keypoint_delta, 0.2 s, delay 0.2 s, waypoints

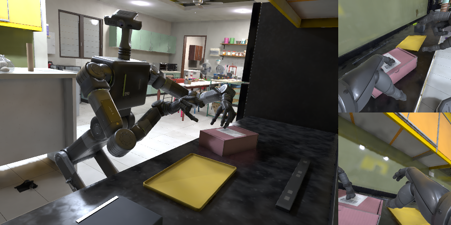R 146 218 982, 77 37 -52, 13 -89 -44, 70, tips 15 4 125, 24 89 125, 7 90 125, -10 40 66, -21 39 59. L 263 291 1079, -41 86 -30, -26 20 94, 96, tips 15 11 123, 24 -106 124, 6 -105 126, -10 -40 66, -21 -39 60. Base. Camera 371, 2 23 97, 100 -8 0

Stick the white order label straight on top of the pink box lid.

R501499500498505503499497498t500500500i500500500m500500500r500500500l500500500 L584430543501498499499503507t500499500i500500500m500500500r500500499l500500500 B500500500
